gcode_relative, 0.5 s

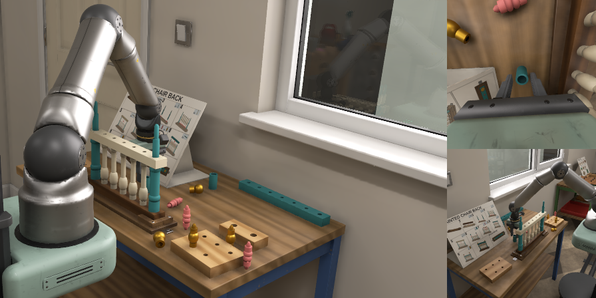R 508 320 51, 0 0 -100, -100 0 0, 38. Base. Camera -441 -921 657, 68 66 -31, 71 -70 7

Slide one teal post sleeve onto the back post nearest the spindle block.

G91 G1 X-0.1 Y0.0 Z-10.0 A0.0 B0.0 C0.0 S0.0
